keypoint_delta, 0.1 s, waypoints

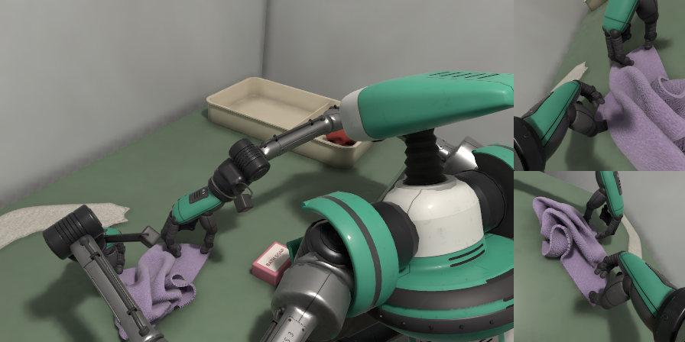R -91 627 716, -1 100 -1, -99 -2 -12, 36, tips 16 22 124, 24 72 125, 6 73 125, -10 40 66, -21 39 59. L -223 627 627, 0 100 2, 8 2 -100, 33, tips 14 -23 125, 24 -71 125, 6 -71 125, -10 -40 66, -21 -39 60. Base. Camera 644, 3 52 85, 100 -6 0

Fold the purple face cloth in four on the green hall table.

R500503499493499501506499503t499505501i500497500m500495501r499500500l500500500 L500503500499499507500499492t501495500i499503500m500505501r500500500l500500500 B500500500
